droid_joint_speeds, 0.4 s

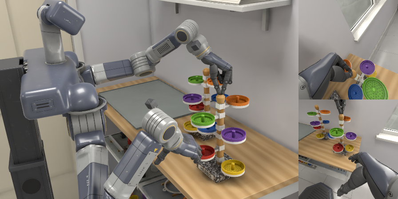R joints 94 55 -48 121 96 -104 22, 322 -292 1072, -13 48 -87, 99 12 -8, 96, tips 15 -12 123, 21 106 124, 4 106 125, -13 107 122, -28 104 102. L joints -6 98 -58 58 61 -88 38, 566 -128 1190, -6 -12 -99, -92 39 0, 0, tips 15 -41 125, 17 -53 126, 6 -43 74, -10 -40 66, -22 -39 59. Torso joints 585. Base. Camera 0 -1142 1631, 26 89 -37, 95 -31 -7

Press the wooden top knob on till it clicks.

[-0.02, 0.00, -0.01, -0.02, -0.02, 0.01, -0.01, 0.00, 0.000, 0.000, 0.000, 0.000, 0.000, 0.000, 0.000, 0.000, 0.000, 0.000, 0.000, 0.000, 0.000, 0.000, 0.000, 0.02, -0.10, -0.03, 0.05, -0.05, 0.06, 0.02, 1.00, 0.001, -0.013, -0.004, 0.001, 0.013, -0.005, 0.000, 0.000, -0.012, 0.000, 0.000, -0.012, 0.002, 0.000, -0.009, -0.001, 0.000, 0.000, 0.000]
